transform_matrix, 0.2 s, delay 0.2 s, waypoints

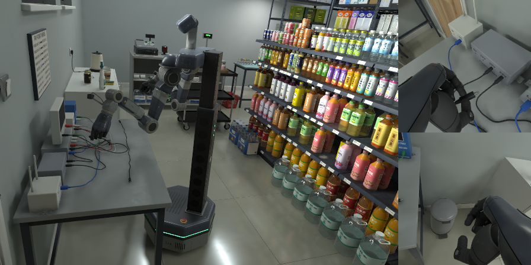R 439 -268 159, 0 34 -94, 100 0 0, 10, tips 17 29 106, 18 65 108, 7 44 74, -10 40 66, -22 39 60. L 323 595 148, 36 -3 -93, 28 -95 14, 0, tips 19 -36 106, 19 -56 108, 6 -46 63, -10 -44 56, -22 -42 50. Base. Camera -449 1736 752, 19 -91 -37, -96 -25 10
right matrix: 0.001 1.000 0.001 0.439 0.939 -0.001 0.344 -0.268 0.344 0.001 -0.939 0.159; gripper: 0.010; thumb: 0.017 0.029 0.106; index: 0.018 0.065 0.108; middle: 0.007 0.044 0.074; ring: -0.010 0.040 0.066; little: -0.022 0.039 0.060
left matrix: 0.891 0.280 0.357 0.323 0.312 -0.950 -0.031 0.595 0.330 0.139 -0.934 0.148; gripper: 0.000; thumb: 0.019 -0.036 0.106; index: 0.019 -0.056 0.108; middle: 0.006 -0.046 0.063; ring: -0.010 -0.044 0.056; little: -0.022 -0.042 0.050
base: 0.000 0.000 0.000

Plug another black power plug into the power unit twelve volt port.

right matrix: 0.004 1.000 0.004 0.439 0.938 -0.005 0.345 -0.268 0.345 0.002 -0.938 0.159; gripper: 0.011; thumb: 0.017 0.028 0.106; index: 0.017 0.066 0.108; middle: 0.006 0.044 0.074; little: -0.021 0.039 0.059
left matrix: 0.825 0.444 0.351 0.296 0.468 -0.883 0.017 0.660 0.317 0.150 -0.936 0.108; thumb: 0.021 -0.055 0.094; index: 0.023 -0.038 0.095; ring: -0.010 -0.043 0.056
